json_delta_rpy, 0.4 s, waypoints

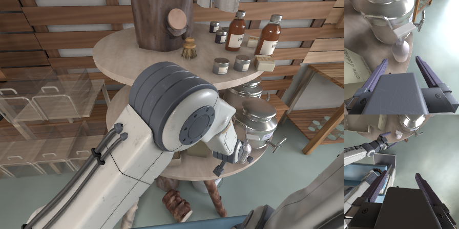R 461 -398 522, 0 0 -100, 0 -100 0, 80. L 599 -312 97, 42 -53 -74, -75 -66 5, 80. Camera 244 -9 637, 75 -8 -66, -10 -99 0

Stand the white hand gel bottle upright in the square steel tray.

{"right": {"position": {"x": -0.1, "y": 0.2, "z": 0.2}}, "left": {"position": {"x": 41.3, "y": -47.6, "z": -45.9}, "rotation": {"roll": -2.3, "pitch": -5.7, "yaw": 0.1}}}
